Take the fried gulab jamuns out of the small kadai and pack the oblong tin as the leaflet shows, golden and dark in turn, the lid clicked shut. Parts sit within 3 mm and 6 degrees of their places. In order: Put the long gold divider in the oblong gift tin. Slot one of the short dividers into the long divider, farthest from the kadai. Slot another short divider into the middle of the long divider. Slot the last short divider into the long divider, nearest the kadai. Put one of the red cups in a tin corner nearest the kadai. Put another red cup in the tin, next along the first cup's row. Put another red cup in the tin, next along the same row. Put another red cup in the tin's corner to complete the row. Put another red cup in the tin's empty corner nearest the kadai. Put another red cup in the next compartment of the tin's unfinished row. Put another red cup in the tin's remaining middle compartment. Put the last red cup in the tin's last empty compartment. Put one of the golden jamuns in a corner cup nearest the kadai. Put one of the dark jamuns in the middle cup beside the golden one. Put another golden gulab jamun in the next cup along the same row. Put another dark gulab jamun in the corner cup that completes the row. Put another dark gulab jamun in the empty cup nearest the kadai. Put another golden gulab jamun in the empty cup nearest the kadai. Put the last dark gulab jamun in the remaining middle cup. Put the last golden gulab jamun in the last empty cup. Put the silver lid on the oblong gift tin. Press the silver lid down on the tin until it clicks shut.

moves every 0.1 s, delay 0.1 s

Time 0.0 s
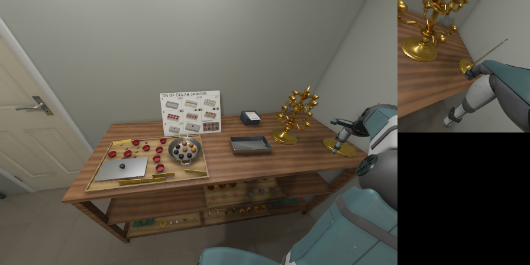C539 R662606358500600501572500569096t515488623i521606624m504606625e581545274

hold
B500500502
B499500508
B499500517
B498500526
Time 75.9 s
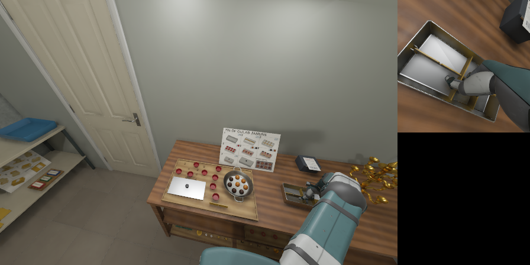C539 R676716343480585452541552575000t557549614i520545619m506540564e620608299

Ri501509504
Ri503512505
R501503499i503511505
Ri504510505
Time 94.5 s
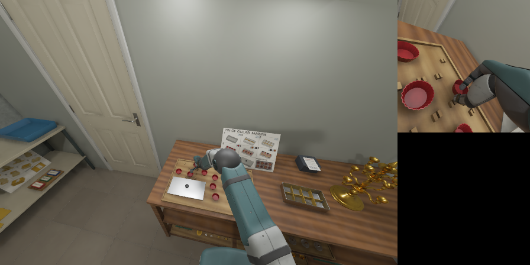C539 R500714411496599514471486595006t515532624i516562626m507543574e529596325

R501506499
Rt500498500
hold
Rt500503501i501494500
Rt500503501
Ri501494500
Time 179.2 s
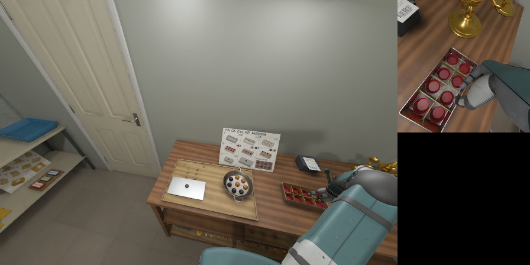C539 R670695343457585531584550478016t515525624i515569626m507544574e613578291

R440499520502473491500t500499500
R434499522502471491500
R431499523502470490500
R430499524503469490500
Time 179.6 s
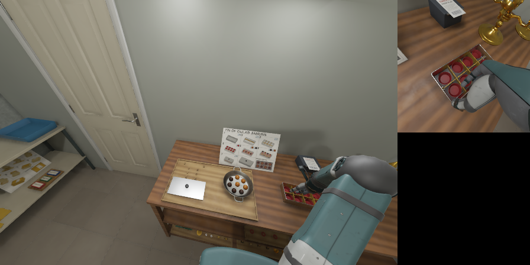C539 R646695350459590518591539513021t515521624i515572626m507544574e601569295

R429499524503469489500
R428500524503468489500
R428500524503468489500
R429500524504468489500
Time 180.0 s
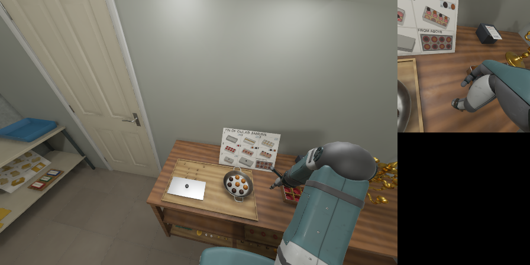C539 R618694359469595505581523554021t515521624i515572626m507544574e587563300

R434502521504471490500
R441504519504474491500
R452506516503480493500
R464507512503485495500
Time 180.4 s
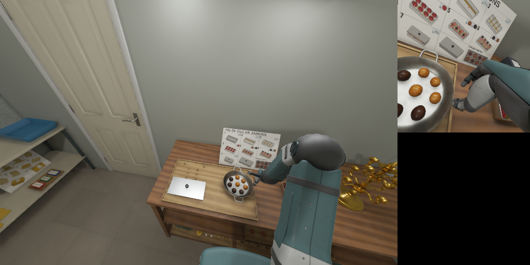C539 R592695367484599500553509584021t515521624i515572626m507544574e575562305

R478505507502492497500
hold
hold
hold
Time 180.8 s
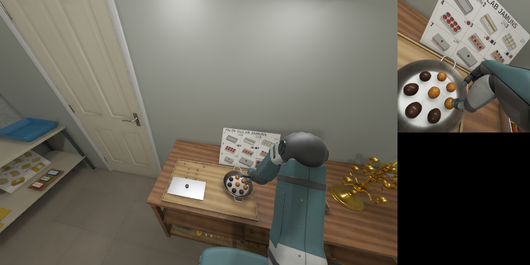C539 R583697370489599501541504591021t515521624i515572626m507544574e570563308

R499500500500500500500
hold
R494502502500499500500
R484507505499496500500
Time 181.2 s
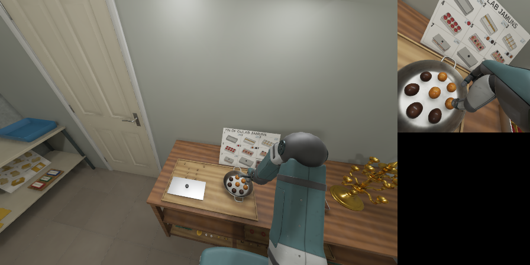C539 R582697370489599501541504591021t515521624i515572626m507544574e570563308

R477514506499494500500
R476520506500495500500
R481523506501496500500
R489525503
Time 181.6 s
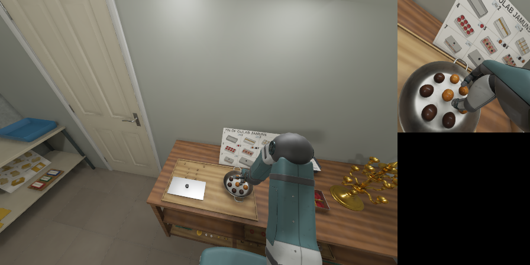C539 R574704372489599499534504594021t515521624i515572626m507544574e567567312

R495523501500499500500
R498519500
R499512499
R500505500
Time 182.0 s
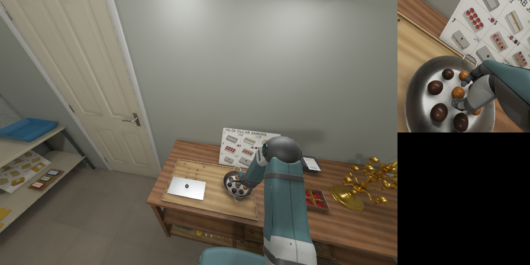C539 R572713373489599499532504595021t515521624i515572626m507544574e566575318

hold
R500500500
hold
Rt500505500i500494500
hold
Rt500505500i500494500
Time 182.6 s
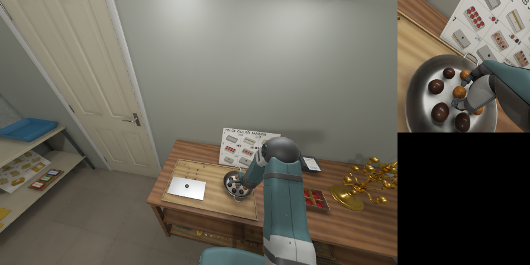C539 R572713373489599499532504595020t515522624i515571626m507544574e566576319

Rt500501500
Rt500503499i500496499m500500499
Rm500500497
R500495500t501505499i501495499
R500486500m500500497
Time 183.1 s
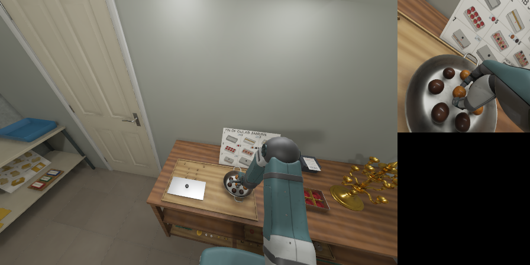C539 R572713373489599499532504595016t515524624i515567626m507544573e567576319

R502475500
R504466498500501500500
R517465495500504500500
R536472490500509500500
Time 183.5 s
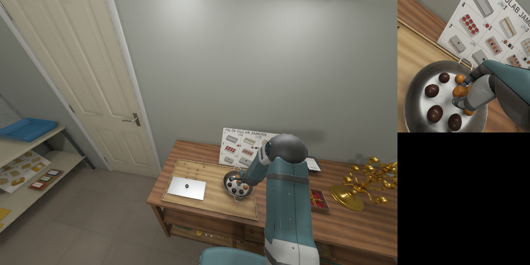C539 R572704372489599500533504594016t515524624i515566626m507544570e566568313

R551483486499512500500
R560493483499514500500
R564499483500514500500
R565501482500514500500
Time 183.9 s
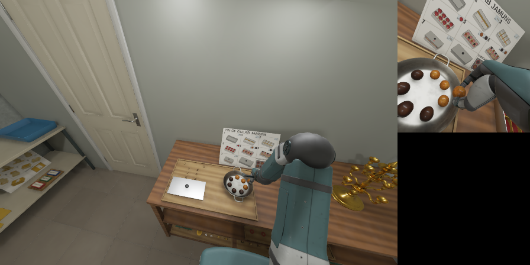C539 R591695368489599501547504588016t515525624i515566626m507544570e574562306

R565501481500514500500
R566500481500514500500
R565500481500514500500
R565500481500513499500
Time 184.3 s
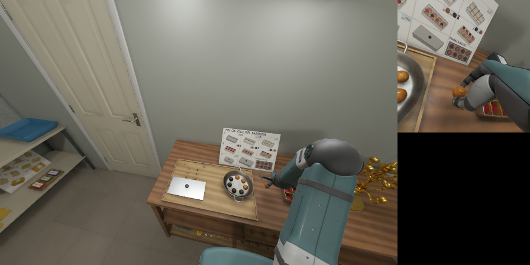C539 R617696361489599503564505576016t515525624i515566626m507544570e586564301

R561503482500511499500
R554507484500510499500
R544510487500508500500
R534510489500506500500
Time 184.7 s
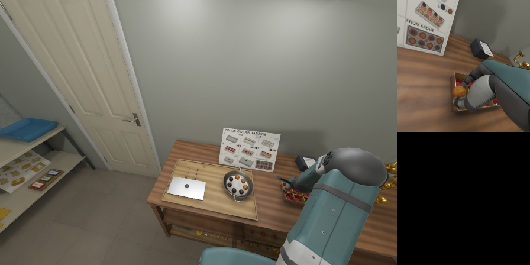C539 R641697354490599505577504564015t515525624i515566626m507544570e597568297

R523508492500504499500
hold
R503501498
hold
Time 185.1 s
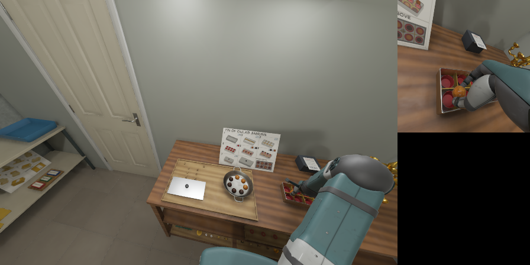C539 R651700351490599506580504559015t515525624i515566626m507544570e602572296

hold
hold
R502509500498500502500
R503518500497500503500
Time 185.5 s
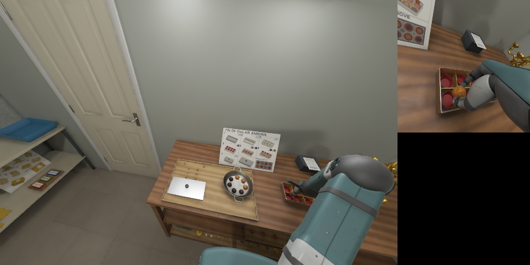C539 R652700351491599505580504559015t515525624i515566626m507544570e603572296

R502523500
R501521500499500501500
R499517500
R500513500
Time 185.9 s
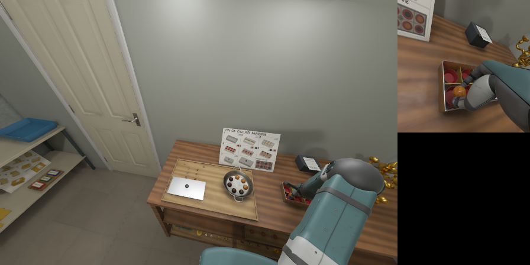C539 R652709351487599502580509559015t515525624i515566626m507544570e606578299

R500508500
hold
hold
hold
Rt500502500i500498500
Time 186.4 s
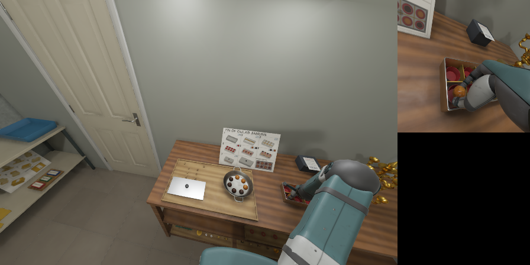C539 R652712351488599502580509559016t515524624i515567626m507544570e607581300

Rt500501500i500499500
Rt500498500i500502500
Rt500497500i500503500
hold
Rt500499500i500503500m500500501
hold
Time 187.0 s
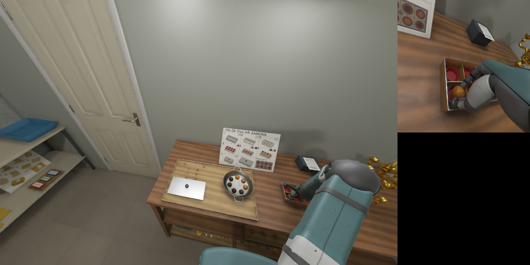C539 R652712351488599502580509559019t515522624i515569626m507544570e607581300

hold
R500495500
R500485500
R497474500t500501500m500500501
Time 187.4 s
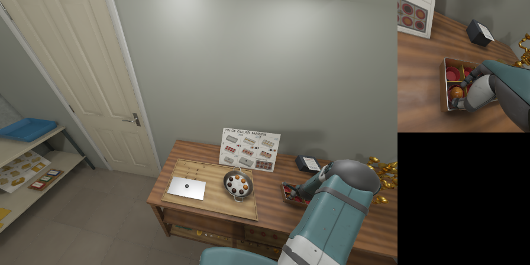C539 R652712351488599502580509559020t515522624i515571626m507544571e607580300

R493465501500499500500m500500502
R479465502500497500500i500499500
R460472504501494500500i500499499m499500502
R444484505501491499500
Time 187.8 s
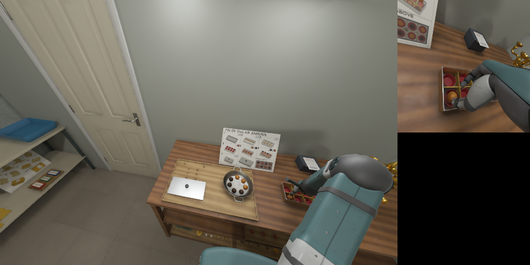C539 R648699351488599502579508561020t515523624i515571626m507544572e601570296

R436493506500489499500m500500502
R433499507500488500500m500500501
R432500508500487500500
R431501507501486500500
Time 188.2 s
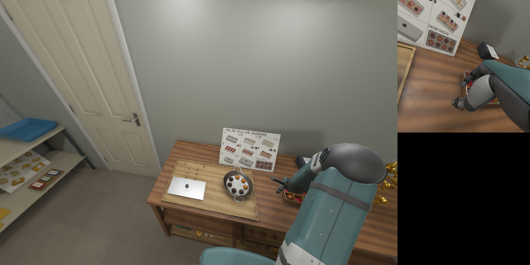C539 R624694353489599502569506572019t515523624i516570625m506543574e589562297

R431500508501486500500
R435502507501486500500
R442504507501487500500
R451506506500489500500
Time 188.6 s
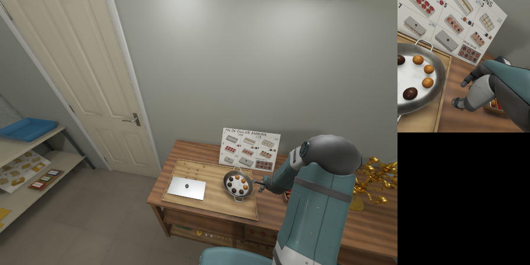C539 R597694355489599501553505584019t515523624i516570625m506543574e577559300

R460507505500491501500
R473506503500494501500
R487503502
hold
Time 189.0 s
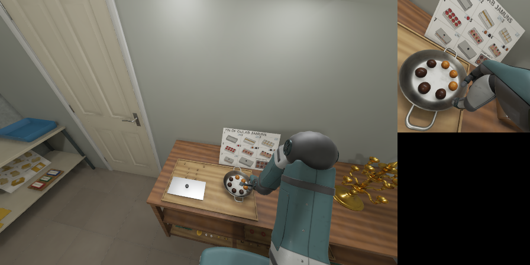C539 R581697357489599500542505591019t515523624i516570625m506543574e570559304

hold
hold
R499500500
R498501501t500498500i500502500
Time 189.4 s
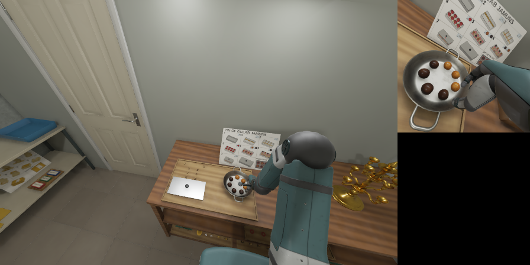C539 R580697357489599500541505591019t515523624i516570625m506543574e570560304

R494507504501498500500
R489515506501497500500
R489522506500497500500
R492524504500498500500
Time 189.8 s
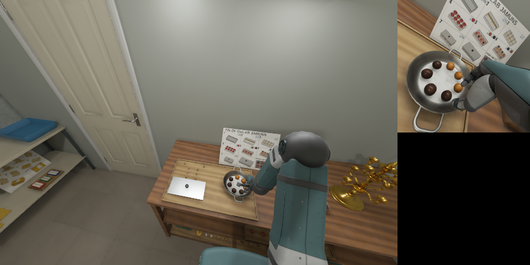C539 R577700358489599500539504592022t515521624i516572625m506543574e569562307

R496523502
R499521500
R500517500
R500513500
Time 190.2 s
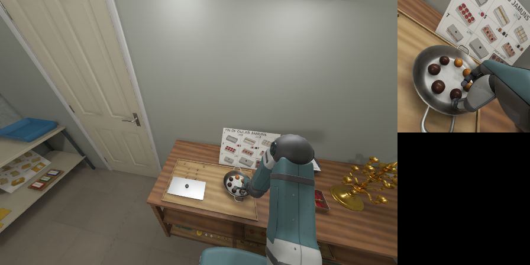C539 R575710359489599500538504593022t515521624i516572625m506543574e569570314

hold
R500502500
hold
hold
Rt500506500i500496500
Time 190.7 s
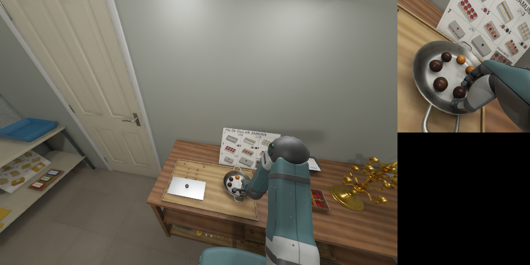C539 R575713359489599500538504593022t515521624i516572625m506543574e570574316

hold
hold
Rt500505500i500496500
Rt500502500i500498500
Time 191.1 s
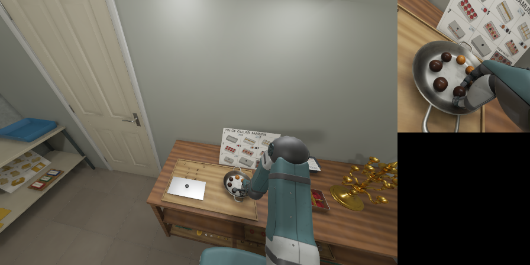C539 R575713359489599500538504593015t515526625i516570625m506543574e570574316

Rt500502499m500500498
R500494500t500504499i500496499m500500497
R500485500m500500497
R502473499m500500497
R506463499500501500500
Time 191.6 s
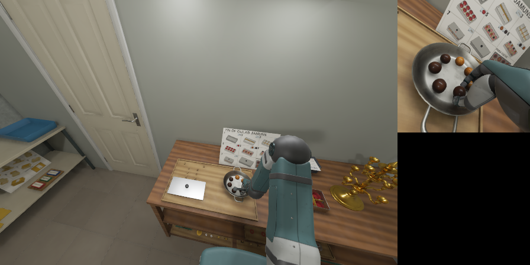C539 R575710359489599500538504593014t515527624i515569625m506544571e569571314

R521464497500505500500
R543475494500510500500
R559486492500514500500
R567494491501516500500
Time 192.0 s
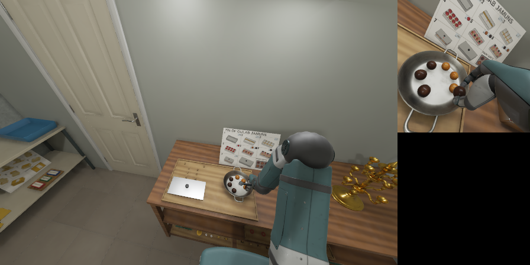C539 R585697358489599501545503589014t515527624i515569625m506543570e572560305

R569499490501516499500
R570501489500515499500
R571501489500514499500
R572500488501514499500
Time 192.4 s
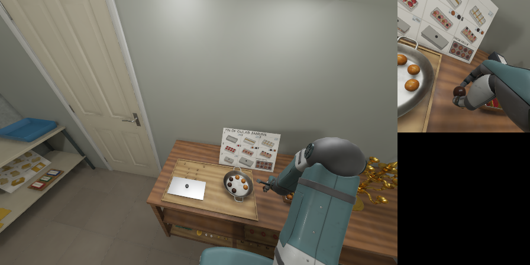C539 R612696355490599505563503577014t515527624i515569625m506543570e584561300

R572501488501514499500
R571501488501513499500
R566503489501511498500
R559507490501509498500
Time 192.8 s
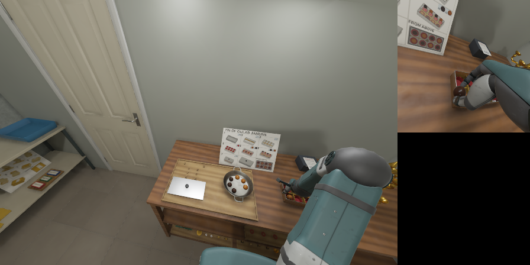C539 R640696351492599507577502563014t515527624i515569625m506543570e597566296

R549510491500507499500
R538512493500505499500
R525509495500504499500
R512505497
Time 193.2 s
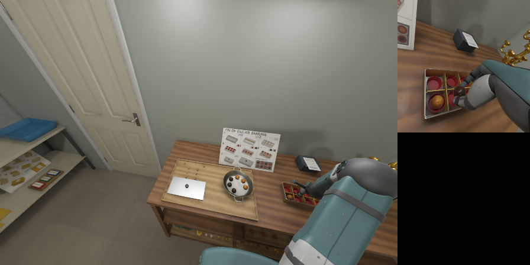C539 R661699348494599508584501555014t515527624i515569625m506543570e606573294

hold
hold
hold
R500509500499500501500
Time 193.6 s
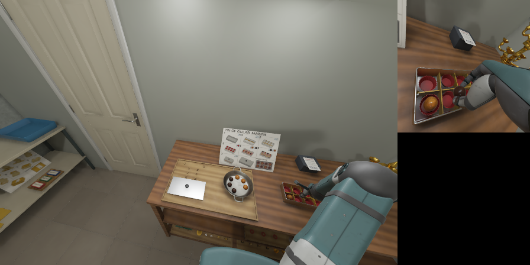C539 R664700348494599509585500553014t515527624i515569625m506543570e608575294

R500519500497500503500
R500523501
R500522501
R499518500
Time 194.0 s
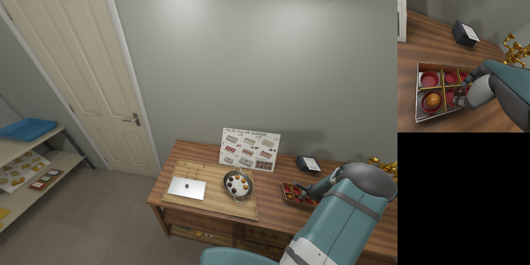C539 R664707348491599506585504553014t515527624i515569625m506543570e610579295

R500513500
R500507500
hold
R499500499500500500500
